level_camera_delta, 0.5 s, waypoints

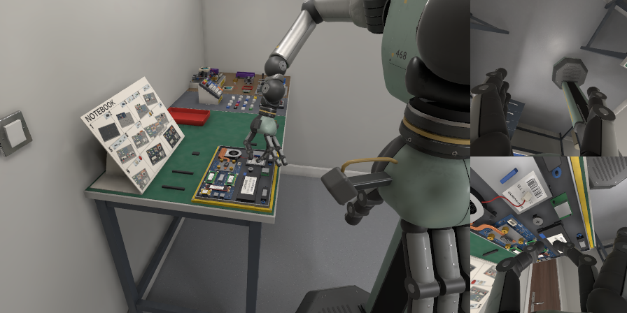R 72 542 884, -25 91 -34, 82 1 -57, 13, tips 0 -16 145, 23 102 129, 0 15 147, -23 101 131. L 165 261 212, 0 100 0, -16 0 99, 126, tips 0 76 145, 23 -74 147, 0 -74 147, -23 -74 147. Base. Camera 620, 0 52 85, 100 0 0

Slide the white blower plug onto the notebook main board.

R514500535491561511500t500499500i500501500m500500500r500502498 L500500500 B500500500
